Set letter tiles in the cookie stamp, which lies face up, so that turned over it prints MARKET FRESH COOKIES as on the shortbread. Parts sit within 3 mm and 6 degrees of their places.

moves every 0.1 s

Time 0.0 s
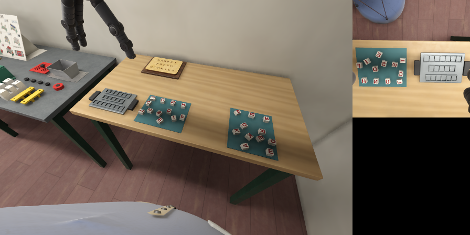C550 R446546360499600500406499534152t500408677i515590678m485590678e547444308

R500499499t500501500i500498500m500498500
Rt500494497
Rt500510504i500480506m500480506
Rt500524508i500480505m500480505
Ri500480505m500480505
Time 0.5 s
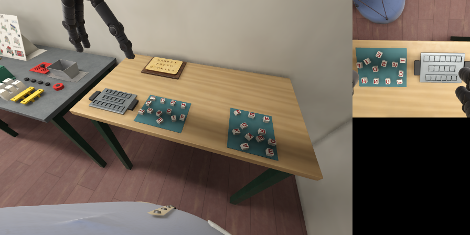C550 R446546360499600500406499534135t500418680i515575683m485575683e547444308

Rt500517505i500480503m500480503
Rt500511502i500480502m500480502
Rt500508501i500480501m500480501
Rt500506500i500480500m500480500
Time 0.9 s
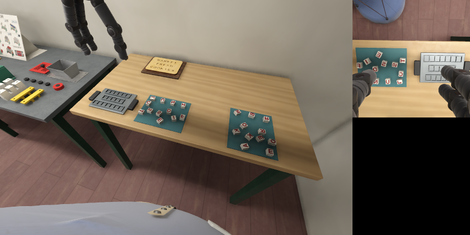C550 R446546360499600500406499534092t500437685i515551686m485551686e547444308

Rt500506500i500480499m500480499
Rt500508499i500483498m500480498
Rt500509499i500488498m500481497
Rt500510498i500491497m500481495
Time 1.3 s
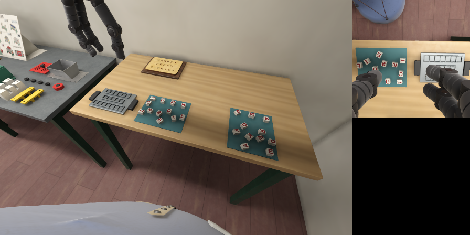C550 R446546360499600500406499534059t500446684i515529684m485526684e547444308

Rt500510498i500493497m500481495
Rt500510497i500495497m500482493
R499499498t500510497i500495497m500486494
R499498498t500510496i500496497m500490494
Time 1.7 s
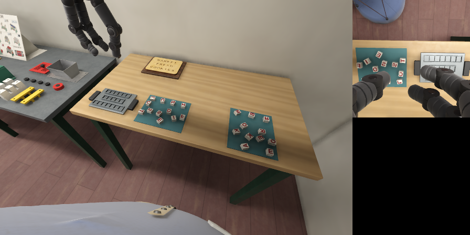C550 R446546360499600500406499534031t500459681i515521680m485504676e547444308

R499498498t500510496i500497498m500493495
Rm500495495
Rt500504498m500495495
Rm500496495
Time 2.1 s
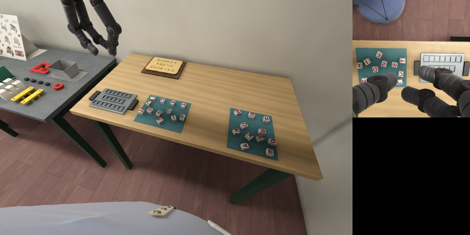C550 R446545360499600500406499534016t500469677i515519678m485496670e547444308

Rm500496495
R500497498m500496495
R500492498m500496495e500494501
R500487499m500497495e500488501
